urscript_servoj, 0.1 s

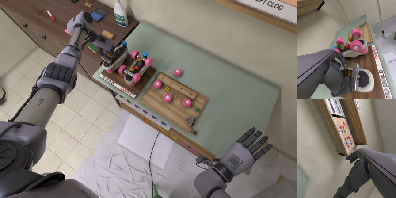R joints -26 0 136 123 21 -151, 444 -255 299, 75 -49 -44, 58 16 80, 96, tips 15 -12 123, 26 105 124, 5 106 125, -16 106 122, -40 102 103. L joints 43 36 41 63 -88 -88, 537 518 157, 1 -1 -100, -48 88 -1, 10, tips 15 -28 108, 22 -60 110, 5 -45 63, -12 -42 56, -28 -40 51. Torso joints 602. Base. Head 33 69. Camera 207 30 869, 30 20 -93, 54 -84 0
servoj([-0.4614, 0.0054, 2.3731, 2.1521, 0.3642, -2.6351]) # right
rq_move(0) # right
set_thumb([0.015, -0.012, 0.123]) # right
set_index([0.026, 0.105, 0.124]) # right
set_middle([0.005, 0.106, 0.125]) # right
set_ring([-0.016, 0.106, 0.122]) # right
set_little([-0.040, 0.102, 0.103]) # right
servoj([0.7426, 0.6273, 0.7117, 1.1036, -1.5352, -1.5433]) # left
rq_move(229) # left
set_thumb([0.015, -0.028, 0.108]) # left
set_index([0.022, -0.060, 0.110]) # left
set_middle([0.005, -0.045, 0.063]) # left
set_ring([-0.012, -0.042, 0.056]) # left
set_little([-0.028, -0.040, 0.051]) # left
set_torso([0.602])
set_base([0.000, 0.000, 0.0000])
set_head([0.5745, 1.2011])

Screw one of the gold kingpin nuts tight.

servoj([-0.4610, 0.0080, 2.3733, 2.1535, 0.3658, -2.6347]) # right
servoj([0.7459, 0.6250, 0.7082, 1.1014, -1.5370, -1.5382]) # left
rq_move(255) # left
set_thumb([0.017, -0.032, 0.107]) # left
set_index([0.022, -0.056, 0.108]) # left
set_little([-0.028, -0.041, 0.051]) # left
set_base([0.000, 0.000, -0.0002])
set_head([0.5719, 1.2002])
